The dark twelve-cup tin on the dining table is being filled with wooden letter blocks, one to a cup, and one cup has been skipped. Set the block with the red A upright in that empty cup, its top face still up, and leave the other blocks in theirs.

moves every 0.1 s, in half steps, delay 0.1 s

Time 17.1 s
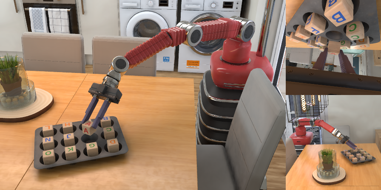C530 R445683506459556428587500451039

R497540503498502501500
R499534503
R500524500
R500514500
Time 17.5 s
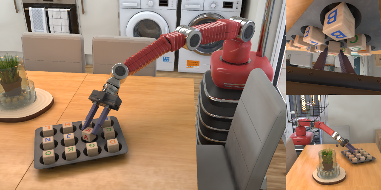C530 R444690506458555428587500450039

R500506500
hold
hold
hold
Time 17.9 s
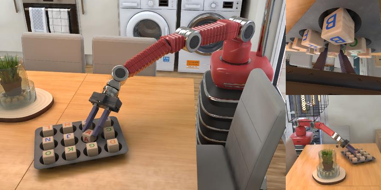C530 R444691506459555428587500450039

R499498503500500500517
hold
hold
hold
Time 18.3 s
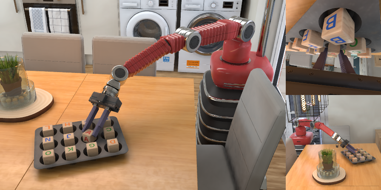C530 R444691506459555428587499450041

hold
hold
R502498499
hold
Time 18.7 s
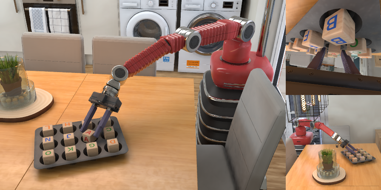C530 R444691506459555428587500450056

R503494501
R505482509
R508468516502500499524
R511454524
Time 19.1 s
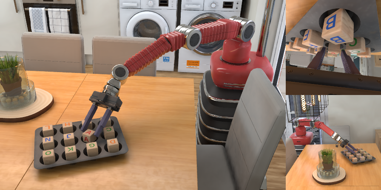C530 R445689507459556428587500450056

R517446530506500498500
R521434535511500494500
R522428537514500493500
R519434536514500491500
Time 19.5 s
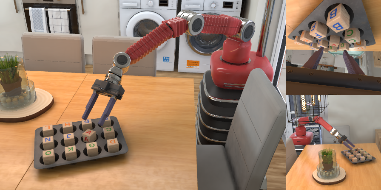C530 R448677514460561431587500450080

R517444530511500494500
R513456523509500495500
R509470514507500495500
R503484508
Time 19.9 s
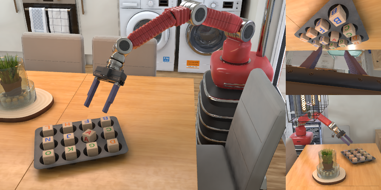C530 R451668518463566435587500450080

hold
hold
hold
hold
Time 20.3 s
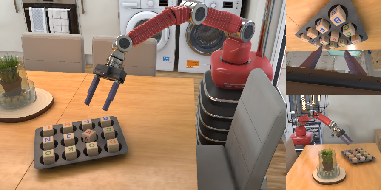C530 R451667519463567436587500450080

hold
hold
hold
hold
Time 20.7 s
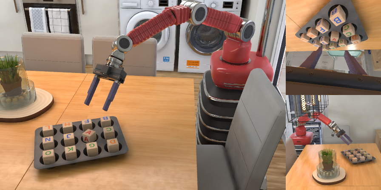C530 R451667519463567436587500450080

hold
hold
hold
hold
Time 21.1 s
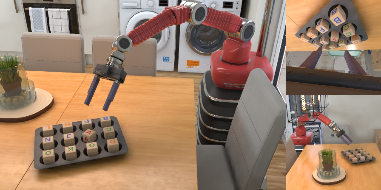C530 R451667519463567436587500450080

hold
hold
hold
hold
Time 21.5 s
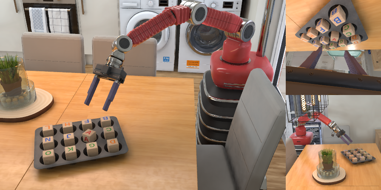C530 R451667519463567436587500450080

done
